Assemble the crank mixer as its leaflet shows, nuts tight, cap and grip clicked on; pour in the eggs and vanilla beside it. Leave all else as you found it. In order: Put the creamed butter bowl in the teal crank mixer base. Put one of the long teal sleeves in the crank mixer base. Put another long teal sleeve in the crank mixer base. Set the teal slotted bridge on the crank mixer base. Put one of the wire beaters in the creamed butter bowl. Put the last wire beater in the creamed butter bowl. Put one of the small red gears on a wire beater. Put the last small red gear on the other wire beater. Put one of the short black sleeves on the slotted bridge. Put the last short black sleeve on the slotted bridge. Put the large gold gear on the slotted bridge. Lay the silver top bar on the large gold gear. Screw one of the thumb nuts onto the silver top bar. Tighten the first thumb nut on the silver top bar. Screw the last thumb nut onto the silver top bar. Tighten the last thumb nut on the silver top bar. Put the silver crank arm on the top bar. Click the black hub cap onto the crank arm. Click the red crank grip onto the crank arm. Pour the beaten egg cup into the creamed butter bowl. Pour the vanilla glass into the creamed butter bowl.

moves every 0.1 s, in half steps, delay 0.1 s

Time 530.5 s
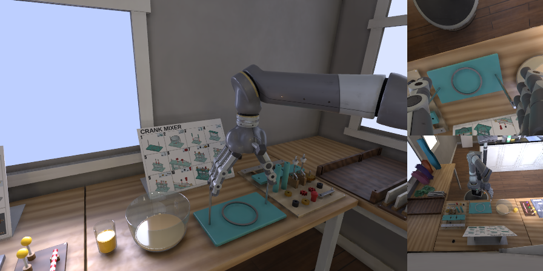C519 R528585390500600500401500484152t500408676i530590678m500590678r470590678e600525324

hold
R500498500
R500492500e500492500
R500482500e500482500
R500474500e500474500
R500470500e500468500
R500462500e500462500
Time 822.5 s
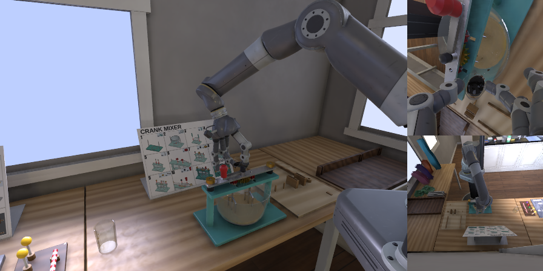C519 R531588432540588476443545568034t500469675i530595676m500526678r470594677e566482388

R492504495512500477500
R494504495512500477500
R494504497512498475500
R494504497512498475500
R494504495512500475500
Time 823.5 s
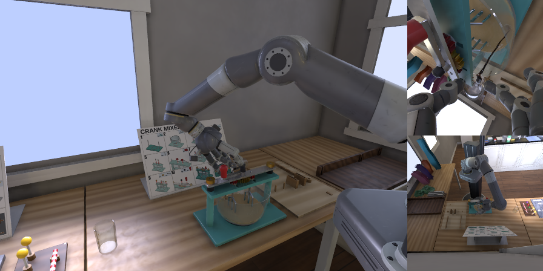C519 R528590431577564494465549580034t500469675i530595676m500526678r470594677e544501379

R494504497510500479500
R498502498507500485500
R500500498
hold
hold
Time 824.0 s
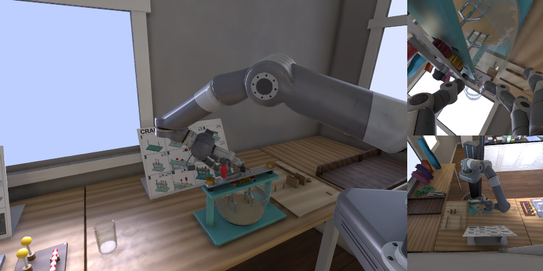C519 R527590430586551498473548583033t500469675i530595676m500526678r470594677e537511376

hold
hold
hold
R500500500502500500500
R504498502497500508500
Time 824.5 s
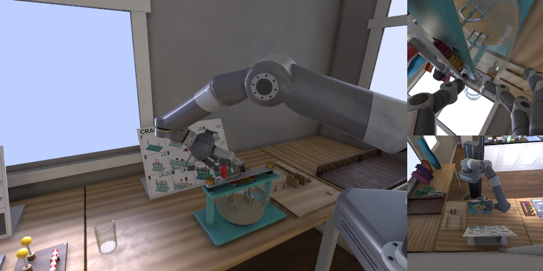C519 R527590430586551498473548583033t500469675i530595676m500526678r470594677e537511376

R510494505484500527500
R517492509478500542500
R517490509476500550500
R513490507474502552500
R513488507474502552500
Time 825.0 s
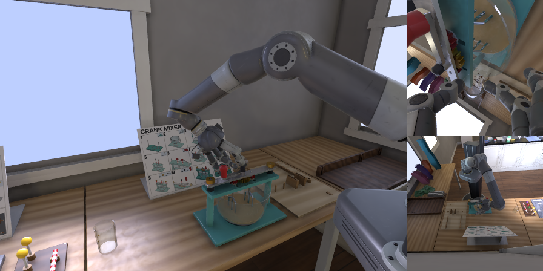C519 R529590431569572490459550576033t500469675i530595676m500526678r470594677e549495382

R515488507474500552500
R515488507474500550500
R513488507474502550500
R513488507474502552500
R513488507474502552500
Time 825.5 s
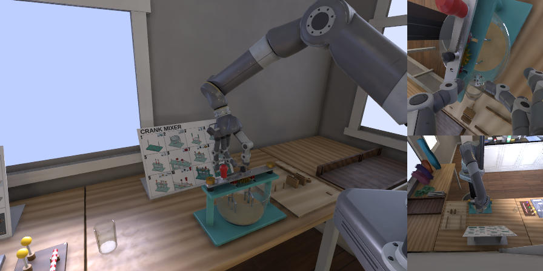C519 R531587432528591469436542564033t500469675i530595676m500526678r470594677e573480390

R513488507472502551500
R509484511478502542500
R508476517486502525500
R509474533491508517500
R515482561492522521500
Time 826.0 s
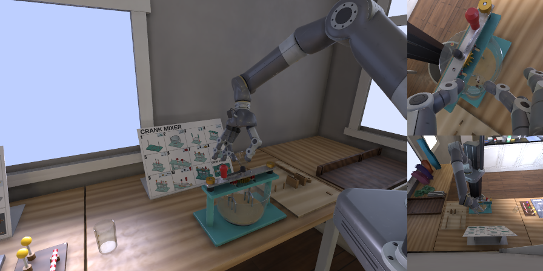C519 R533583435492587451423526558033t500469675i530595676m500526678r470594677e591477398

R523496582490534525500
R526510592490540529500
R524520594493546531500e554536540
R524528596496550528500
R527536598500552526500
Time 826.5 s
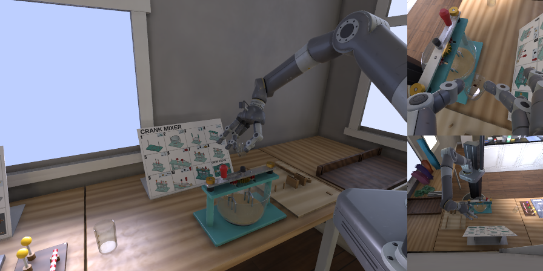C519 R537582456457577453440514578033t500469675i530595676m500526678r470594677e603485408

R527540598502552524500
R525542600504554522500
R523544600506554518500
R523548600505554514500
R521550601505556510500
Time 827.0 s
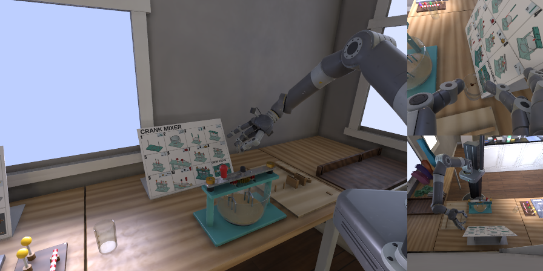C519 R543592485425564483482504598033t500469675i530595677m500526678r470594677e617495416

R521550599505554506500
R520550597506554503500
R518554597506554503500
R516554597504554502500
R516554595502552500500
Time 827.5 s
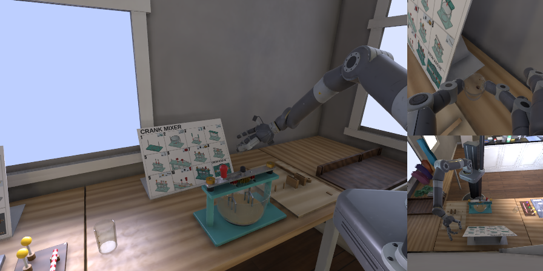C519 R549606514423559524531501595034t500469675i530595677m500526678r470594677e621505421

R516556589502548500500e486550519
R512554571502538500500
R508550547502520498500
R504540526
R499528510502504500500
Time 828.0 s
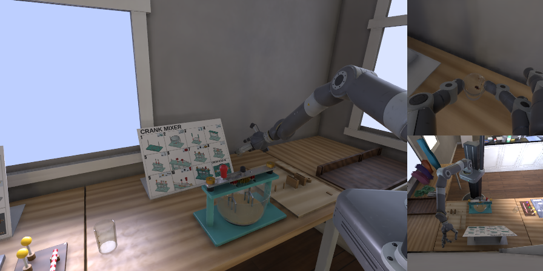C519 R553622536437559550562501578033t500469675i530595677m500526678r470594677e617521427

R498516502
R500508500
R500504500
hold
hold
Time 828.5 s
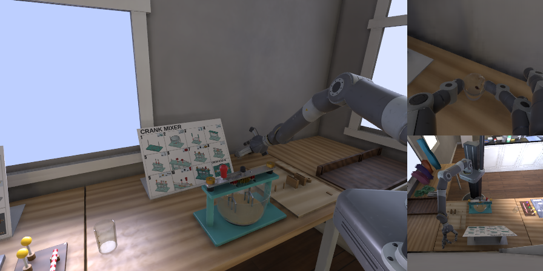C519 R553625537437559551563500578033t500469675i530595677m500526678r470594677e617523427

hold
Rt500505499m500493498
R502500498t500500501m500499500
R502498498t500498500m500501500
Rt500497500m500503500
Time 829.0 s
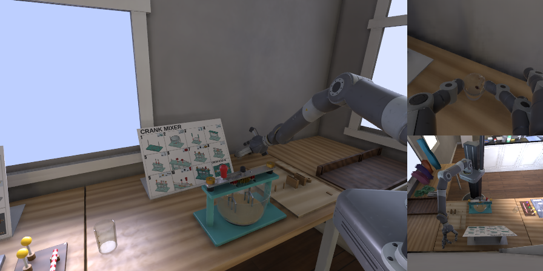C519 R553625537437559551563500577035t500468676i530595677m500526678r470594677e618523427

R502498498t500496500m500504500
R504496496t500492500i500509496m500510500r500509496
R513488489t500485500i500517491m500517500r500517491
R525478482t500483500i500522486m500519500r500522486
R532470477t500488500i500518487r500519487
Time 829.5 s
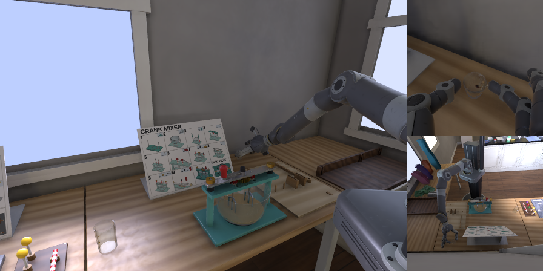C519 R555623535437559551563500577060t500457676i530607671m500540678r470606671e621518426

R532464475t500493500i500513490r500513490
R528450477i500508494r500507494
R524434480r500503497
R526416478i500502498r500505496
R528408477r500503497
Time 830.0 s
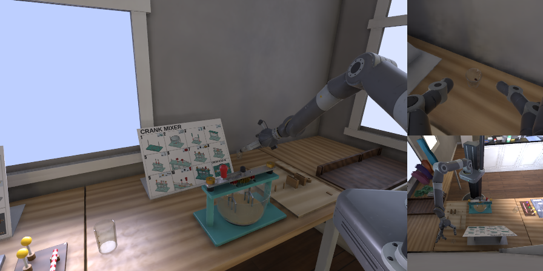C519 R563611529438559552564500577079t500448676i530624658m500550678r470620661e627506421

R524420480r500504496
R517442485r500502498
R509464493
R506478497
R504490498
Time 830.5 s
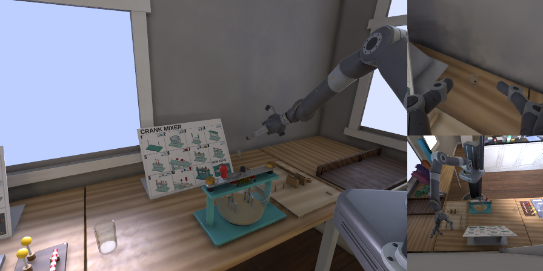C519 R569592525438559551564500577079t500448676i530624657m500550678r470625657e628491413

R502494498
hold
hold
hold
hold
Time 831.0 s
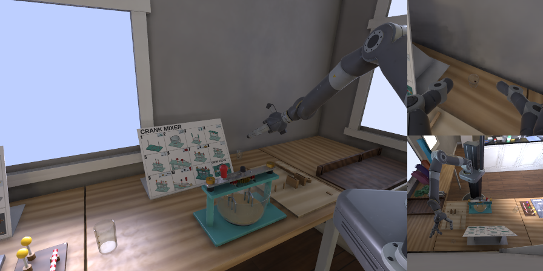C519 R569591524437559551563500577079t500448676i530624657m500550678r470625657e628490412

hold
hold
hold
hold
hold
